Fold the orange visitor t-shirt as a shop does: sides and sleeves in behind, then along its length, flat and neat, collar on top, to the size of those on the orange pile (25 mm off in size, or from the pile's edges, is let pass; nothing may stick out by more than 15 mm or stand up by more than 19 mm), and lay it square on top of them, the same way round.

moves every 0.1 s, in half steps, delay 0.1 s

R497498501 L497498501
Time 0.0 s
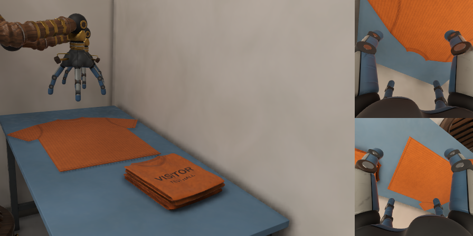C517 R398591617500600500472500596195t500390679i609500679m500609679r391500679e333529535 L368611758500600500528500404196t500610679i610500679m500390679r390500679e301548678

B501498501
B503491505
R497498501 B506483509
B508475513
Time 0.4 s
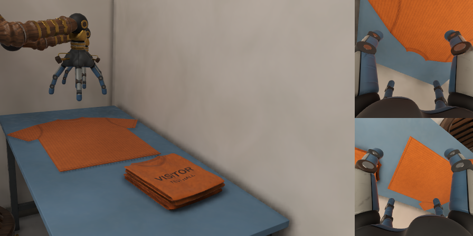C517 R399590617500600500471500596195t500390679i609500679m500609679r391500679e335529534 L368611758500600500529500404196t500610679i610500679m500390679r390500679e302548677

B511468517
B514461521
B516455524
B517451526
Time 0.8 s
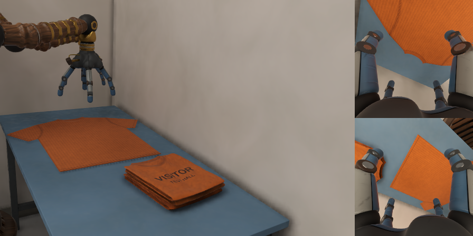C517 R411591614500600500465500594195t500390679i609500679m500609679r391500679e350529529 L371611753500600500535500406196t500610679i610500679m500390679r390500679e309548670

B518449528
B518448529
B519447529
B519448529
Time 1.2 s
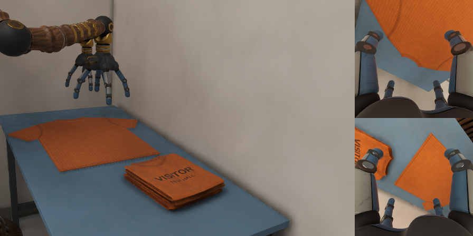C517 R428591611500600500457500590195t500390679i609500679m500609679r391500679e374529521 L376611745500600500543500410196t500610679i610500679m500390679r390500679e321548658

B518450527
B516453525
B514458523
B512465520
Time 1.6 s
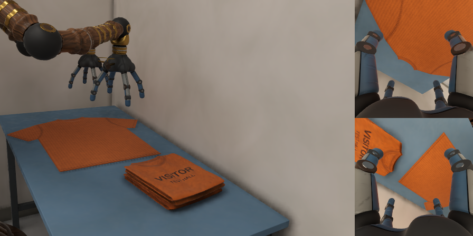C517 R446591609500600500449500586195t500390679i609500679m500609679r391500679e404529515 L382611739500600500551500414196t500610679i610500679m500390679r390500679e337548645

B510471515
B507478511
B504487508
hold
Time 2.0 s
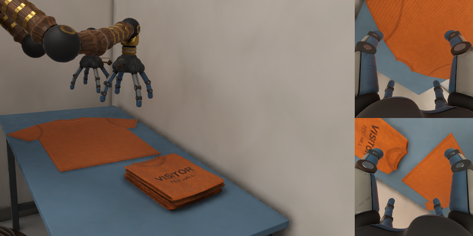C517 R454591609500600500446500584195t500390679i609500679m500609679r391500679e415529513 L385611736500600500554500416196t500610679i610500679m500390679r390500679e343548641

hold
hold
hold
hold
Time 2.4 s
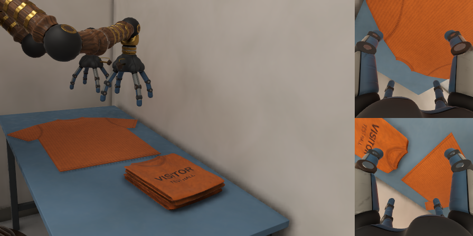C517 R453590610500600500446500584195t500390679i609500679m500609679r391500679e415529513 L384611737500600500554500416196t500610679i610500679m500390679r390500679e343548641

hold
hold
hold
hold
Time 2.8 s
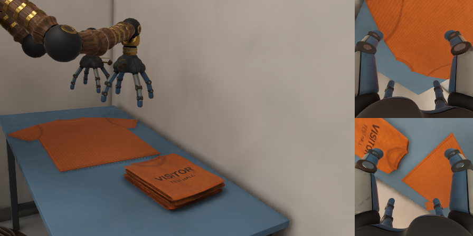C517 R454591609500600500446500584195t500390679i609500679m500609679r391500679e415529513 L385611736500600500554500416196t500610679i610500679m500390679r390500679e343548641

hold
Li506500498r494500498
R498498499 L498498499i516500493r484500493
Li525500487r475500487
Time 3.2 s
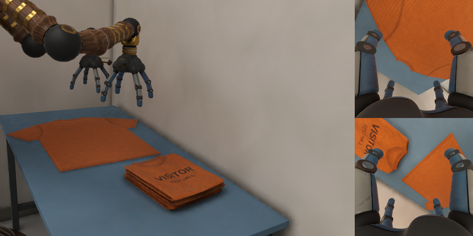C517 R453591610500600500446500584195t500390679i609500679m500609679r391500679e415529513 L384611737500600500554500416196t500610679i613500678m500390679r387500678e343548641

Li527500483r473500483
Li519500487r481500487
Li512500491r489500491
Lr495500496
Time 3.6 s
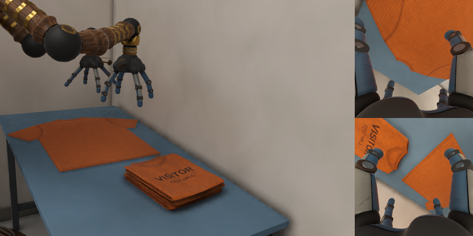C517 R453591610500600500446500584195t500390679i609500679m500609679r391500679e415529513 L385611736500600500554500416196t500610679i643500660m500390679r357500660e343548641

hold
Lr496500497
Ri506500498r494500498 Lr498500498
Ri516500493r484500493
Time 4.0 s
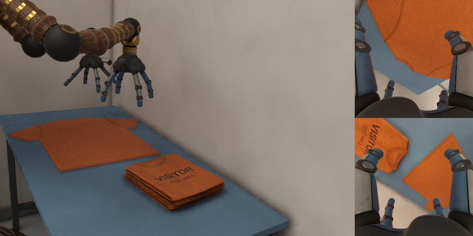C517 R453591610500600500446500584195t500390679i610500679m500609679r390500679e415529513 L385611736500600500554500416196t500610679i645500659m500390679r355500658e343548641

Ri524500488r476500488
Ri528500483r472500483
Ri519500487r481500487
Ri511500491r489500491
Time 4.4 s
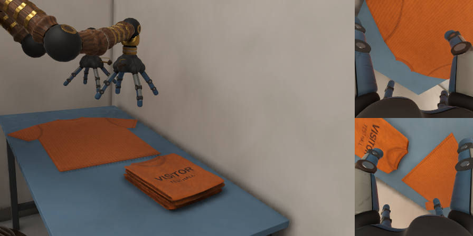C517 R453591610500600500446500584195t500390679i639500664m500609679r361500664e415529513 L385611736500600500554500416196t500610679i645500659m500390679r354500658e343548641

hold
Ri504500496r496500496
Ri504500496r496500496
Ri505500496r495500496 L497498503
L493498508
Ri503500497r497500497 L490496515503502499500
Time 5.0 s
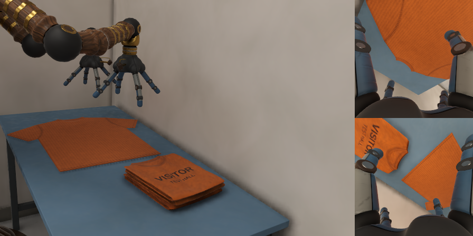C517 R453591610500600500446500584195t500390679i645500658m500609679r355500658e415529513 L384611737500600500554500416196t500610679i645500659m500390679r354500658e343548641

L485494522e493512519
L481494527503502497500e488516525
L478494535503504497500e487518529
L474490541505506498500e485518535
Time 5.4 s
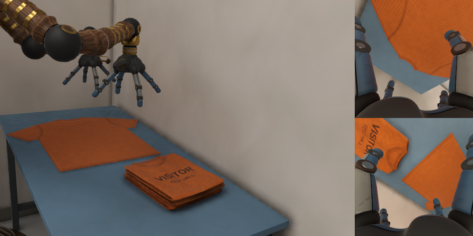C517 R453591610500600500446500584195t500390679i646500657m500609679r354500657e415529513 L382610742501600502553501415196t500610679i645500659m500390679r354500658e341550644

L470490544505506498500e480522535
L465490547506506496500e477524538
L463490548506510496500e472528541
L459490546506512496500e467530543
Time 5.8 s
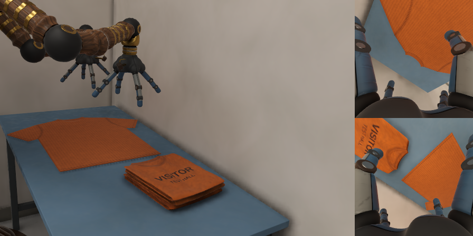C517 R453591610500600500446500584195t500390679i646500657m500609679r354500657e415529513 L375608752503600506548504412196t500610679i645500659m500390679r354500658e336556651

L455492545505512498500e462530543
L453492544507514498500e458532544
L450494541507516498500e453532540
L449496534508518501500e448532536
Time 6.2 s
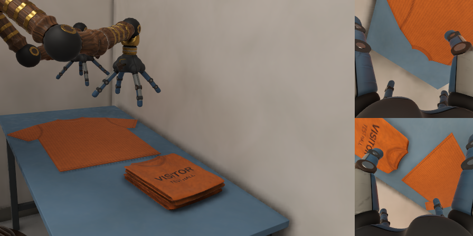C517 R453591610500600500446500584195t500390679i646500657m500609679r354500657e415529513 L366606763505599511538508408196t500610679i645500659m500390679r354500658e327563660

L451494528511520504500e444534530
L454496521512522507500e442534523
L456498515512526509500e440532518
L457500507512528509500e437530514
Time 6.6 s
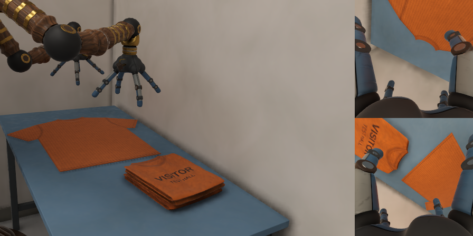C517 R453591610500600500446500584195t500390679i646500657m500609679r354500657e415529513 L355605769502598519519519404196t500610679i645500659m500390679r354500658e311573667

L458506499510528508500e434530509
L459510489507528509500e434528505
L462514481505530510500e433526502
L466520472503532510500e432522498
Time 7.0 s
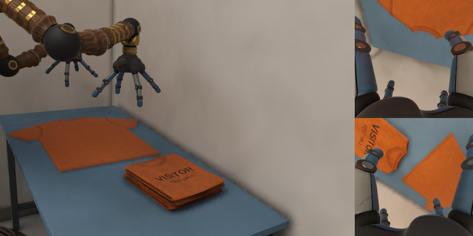C517 R453591610500600500446500584195t500390679i646500657m500609679r354500657e415529513 L347606767500597525498525403196t500610679i645500659m500390679r354500658e298578668

L467526464502532511500e433520491
L468528456500532511500e435520486
L469532447496532509500e438516483
L470534439495532509500e439514481
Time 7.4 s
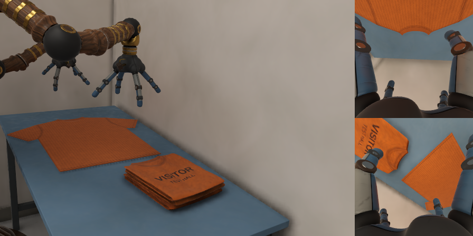C517 R453591610500600500446500584195t500390679i646500657m500609679r354500657e415529513 L340612758498596527471525408196t500610679i645500659m500390679r354500658e282583666

L472534434493532508500e440510477
L473534430491530507500
L475534426489528507500
L475534424489528507500
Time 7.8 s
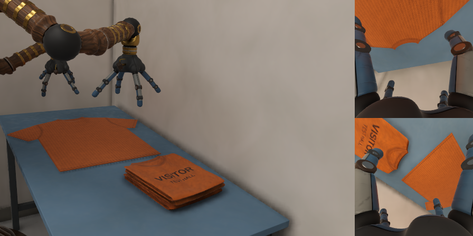C517 R453591610500600500446500584195t500390679i646500657m500609679r354500657e415529513 L335620743498597522448518417196t500610679i645500659m500390679r354500658e267586660

L476532422488528504500e456502468
L479528421486526503500e462500466
L479526419486524503500e464500465
L484522423489520502500e469498469
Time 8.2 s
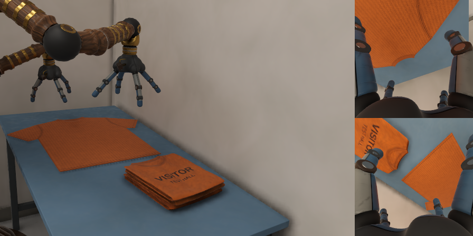C517 R453591610500600500446500584195t500390679i646500657m500609679r354500657e415529513 L330627725498599514431509428196t500610679i645500659m500390679r354500658e255587652

L486518430489518500500e472498472
L486514437487518499500e478498474
L485512443489516500500e483496478
L489510449491512501500e486496482
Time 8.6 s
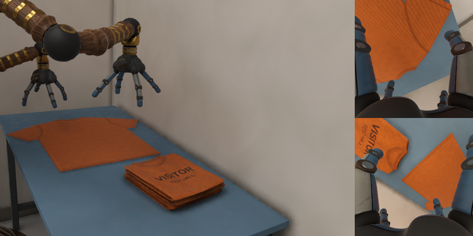C517 R453591610500600500446500584195t500390679i646500657m500609679r354500657e415529513 L327631707499600506420503440196t500610679i645500659m500390679r354500658e246586643

L490508458492510499500e489498483
L493506467492508499500e492498486
L495504474494506500500e497498492
L496502483
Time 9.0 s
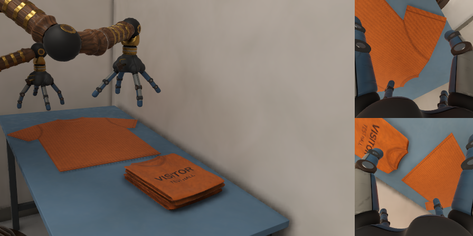C517 R453591610500600500446500584195t500390679i646500657m500609679r354500657e415529513 L326632700500600501417500445196t500610679i645500659m500390679r354500658e244585640

L496500494498502499500
hold
hold
hold
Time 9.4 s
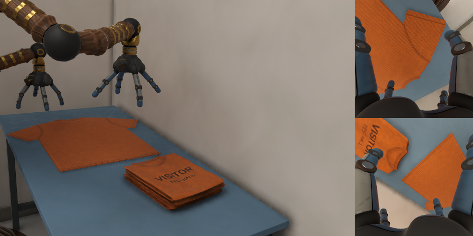C517 R453591610500600500446500584195t500390679i646500657m500609679r354500657e415529513 L326633698500600500416500446196t500610679i645500659m500390679r354500658e243585639

hold
L496500500
hold
L496498500
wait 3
R492502499500506500500t500506500m500495500 L496502500t500494500m500506500
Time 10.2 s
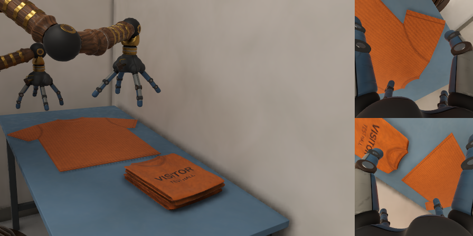C517 R453591610500600500446500584195t500390679i646500657m500609679r354500657e415529513 L326632698500600500416500446196t500610679i645500659m500390679r354500658e243585639

R488504498500514500500t500512500m500489500 L494504500t500488500m500511500
R486506497500518500500t500512500m500489500 L493504497t500489500m500512500
R484506496500520500500t500509500m500489500 L493504497t500491500m500511500
R484508496500520500500t500506500m500489500 L493504497t500494500m500511500
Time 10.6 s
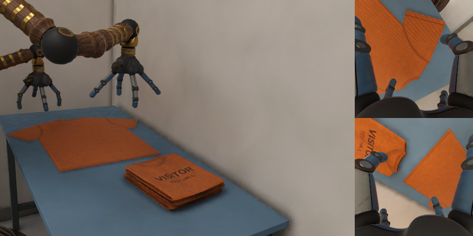C517 R451592609500600500456500590175t500403679i646500657m500598679r354500657e413531513 L325633698500600500416500446175t500597679i645500659m500403679r354500658e242585638

R484510496500522500500t500504500m500489500 L493506497t500495500m500511500
R482512495498526499500t500505500m500489500 L493506497t500495500m500511500
R480512497498526499500t500507500m500489500 L493506497t500493500m500511500
R478510496500526500500t500508500m500489500 L493506497t500492500m500511500
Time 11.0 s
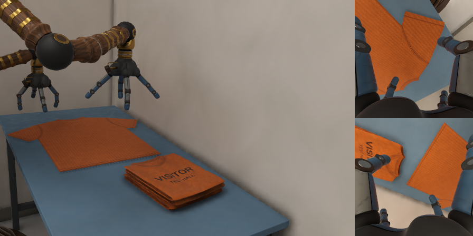C517 R448595608500600500473500596154t500410679i646500657m500584679r354500657e410536512 L324635697500600500416500446154t500590679i645500659m500416679r354500658e241584637

R479512494500528500500t500508500m500489500 L491506496t500492500m500511500
R481514495500530500500t500508500m500496500 L491508496t500492500m500505500
R479512494500530500500t500508500m500496500e484518498 L491508496t500492500m500505500
R479512494500530500500t500508500m500496500e493504491 L491508496t500492500
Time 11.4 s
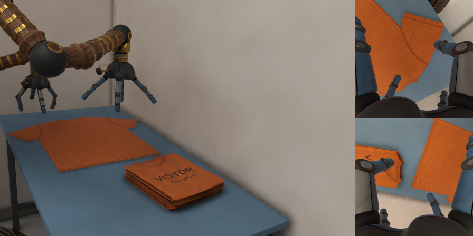C517 R444598607500600500496500600133t500421679i646500657m500574679r354500657e405542512 L322636696500600500416500446133t500579679i645500659m500427679r354500658e239584636

R479514494500532500500t500508500e500494489 L491506496t500492500
R479514494500532500500i498500502m500487499r502500502e492504493 L491506496i500500499m500513499r502500502
R479512494500530500500t500500499i500500501m500499500r500500501 L491508496t500500499i501500498m500501500r500500499
R476512495500530500500t500501500m500502500 L491508496t500499500i503500497r500500499
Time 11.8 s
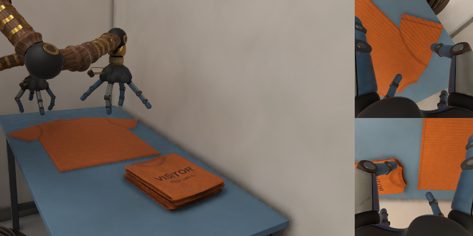C517 R440601605500600501521499598116t500430679i646500658m500565679r354500658e403543509 L321638695500600500416500446116t500570679i643500661m500435679r355500658e238583635

R477512493498530499500t500501500 L491508496t500499500i503500497r499500499
R478512496498530499500e491508496 L491508496i503500497
R480514497500528500500i501500499r499500499e502492488 L491506496i503500497
R481512493500528500500e495500492 L491506496i503500497
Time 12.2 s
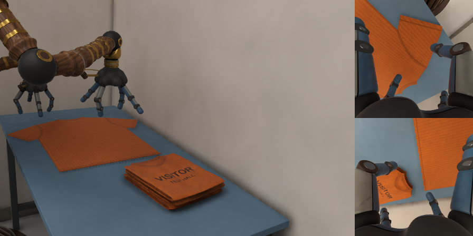C517 R436605604500600500543500590119t500430679i645500659m500569679r355500659e398547508 L319640694500600500416500446120t500570679i640500663m500431679r354500657e236583634

R481510493500526500500i502500498r498500498 L493506497i506500495
R480510497500524500500 L493506497
R482510497500524500500 L493506497i505500496
R484510498500522500500 L493504497i503500497
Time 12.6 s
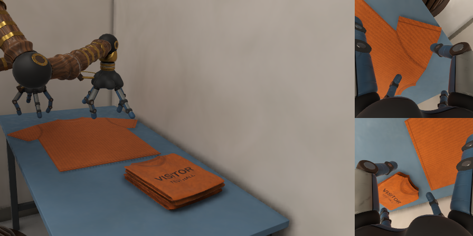C517 R432608603500600500561500579120t500430679i644500659m500569679r356500659e394550507 L318641694500600500416500446120t500570679i644500659m500431679r354500657e235582632

R486508497500520500500 L493504497
R487506495500518500500e494504498 L494504498
R489506496500514500500e504494495 L494504498
hold
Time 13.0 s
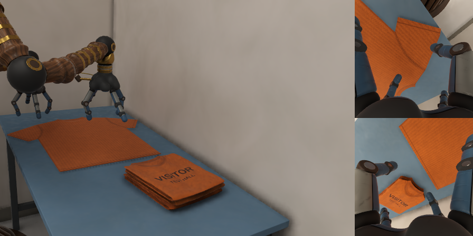C517 R430610602500600500572500569120t500430679i644500659m500569679r356500659e390553506 L317642693500600500416500446120t500570679i646500657m500431679r354500657e234582632

R496498500500502500500
hold
hold
hold
hold
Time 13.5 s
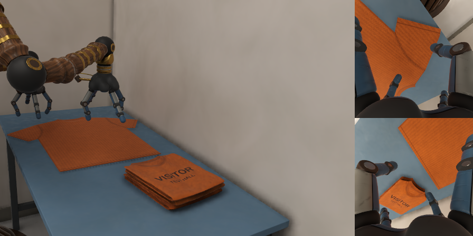C517 R429610602500600500574500568120t500430679i644500659m500569679r356500659e390553506 L317643693500600500416500446120t500570679i646500657m500431679r354500657e233582632

R496498500
R494498500
hold
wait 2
R489506500t500506500i502500498m500494500r498500498 L494504500t500494500m500506500
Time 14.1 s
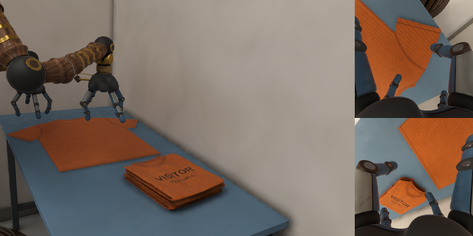C517 R429610601500600500574500568120t500430679i644500659m500569679r356500659e390553506 L317643693500600500416500446120t500570679i646500657m500431679r354500657e233582632

R484516498500502500500t500511500m500489500 L491508496t500489500m500511500
R479524494t500512500m500488500 L489508494t500488500m500512500
R477526493500502500500t500512500m500488500 L489510494t500488500m500512500
R474528494500504500500t500512500m500488500 L487512495t500488500m500513500
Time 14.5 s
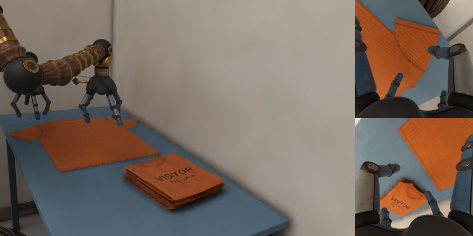C517 R426614601500600500574500567100t500440679i643500660m500560679r357500660e388555505 L316644692500600500416500446101t500560679i646500657m500440679r354500657e232582631

R472532494t500513500m500487500 L487512495t500487500m500513500
R471536493498502499500t500513500m500487500 L486514492t500487500m500513500
R469538492500504500500t500513500m500487500 L486514492t500487500m500513500
R467538492500504500500t500511500m500487500 L486514492t500489500m500513500
